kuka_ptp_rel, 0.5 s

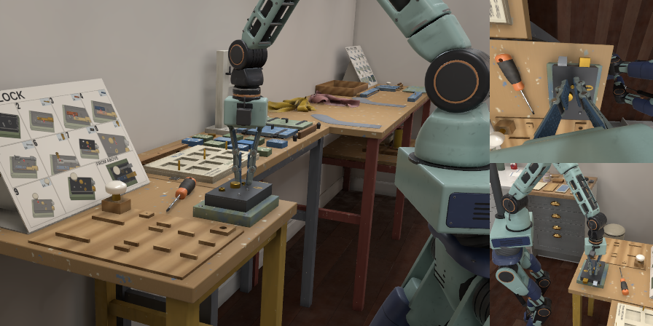R joints 30 36 -10 108 10 37 50, 400 -296 68, -1 0 -100, -99 11 1, 13. Torso joints 387. Base. Camera 410 1008 429, -1 -97 -25, -100 0 4

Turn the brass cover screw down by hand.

PTP_REL {A1 -7.40, A2 0.71, A3 -9.59, A4 0.89, A5 9.56, A6 0.79, A7 28.30}
GRIP(7.1)
